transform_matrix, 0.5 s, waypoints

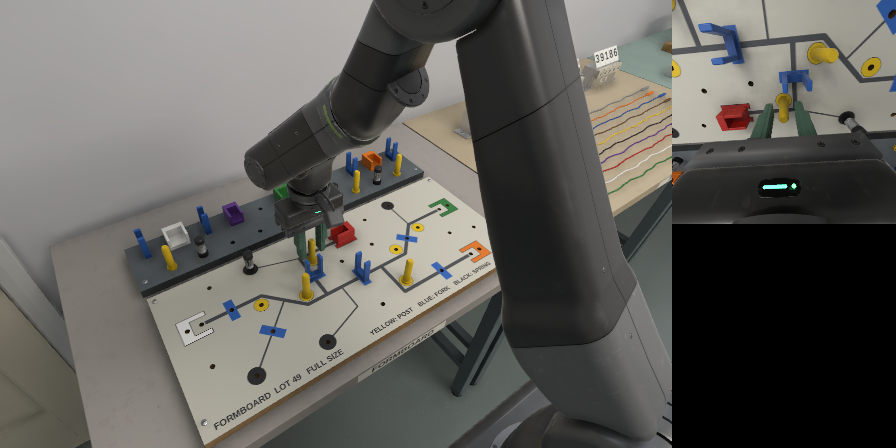R 554 48 35, 0 0 -100, 0 100 0, 30. Base. Camera 100 306 591, 60 -41 -69, -55 -83 2
matrix: -1.000 0.004 0.000 0.554 0.004 1.000 -0.001 0.048 0.000 -0.001 -1.000 0.035; gripper: 0.030
base: 0.000 0.000 0.000

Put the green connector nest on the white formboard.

matrix: -1.000 0.004 -0.001 0.565 0.004 1.000 0.000 0.046 0.001 0.000 -1.000 0.080
